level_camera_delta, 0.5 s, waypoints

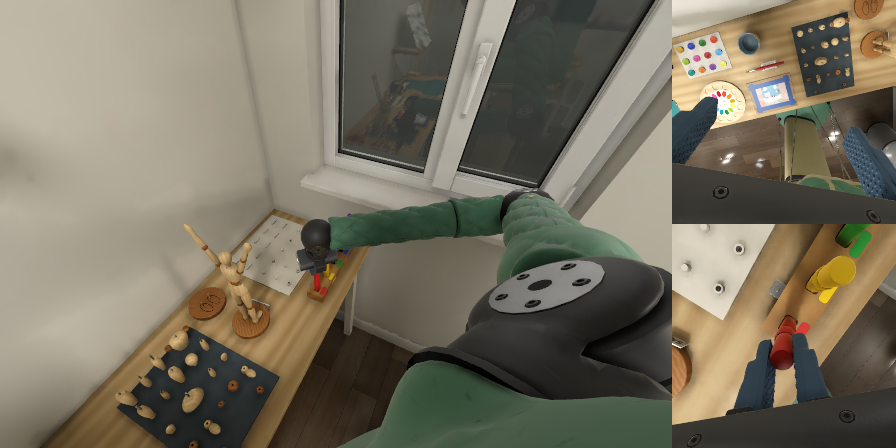R -60 728 548, -7 98 21, 94 0 34, 16. L -548 102 136, 0 100 0, 80 0 60, 110. Base. Head -37 43. Camera 1654, 0 69 72, 100 0 0

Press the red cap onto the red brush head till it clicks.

R500492502498500500484 L498502504500500500500 B500500500
